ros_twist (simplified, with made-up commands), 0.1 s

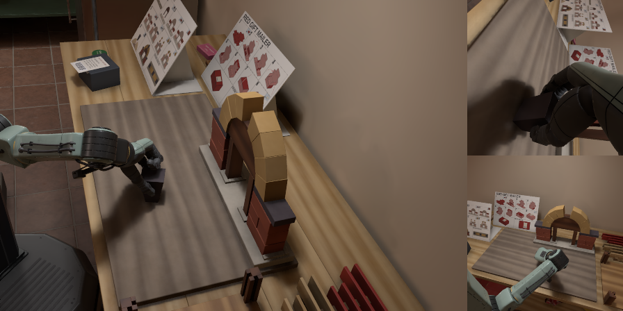R 464 169 73, 44 22 -87, -44 90 0, 51, tips 19 20 149, 31 90 150, 8 90 150, -13 48 79. Base. Camera 941 -586 926, -25 73 -64, 90 41 12

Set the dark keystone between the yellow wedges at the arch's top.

twist: {linear: {x: 0.001, y: -0.001, z: 0.089}, angular: {x: 0.00, y: 0.00, z: 0.00}}
gripper: {position: 0.034}
thumb: {thumb_x: 0.000, thumb_y: 0.030, thumb_z: -0.011}
index: {index_x: -0.004, index_y: -0.029, index_z: -0.001}
middle: {middle_x: 0.000, middle_y: -0.021, middle_z: -0.002}
ring: {ring_x: 0.000, ring_y: 0.000, ring_z: 0.000}
cmd_vel: {linear: {x: 0.000, y: 0.000}, angular: {z: 0.00}}
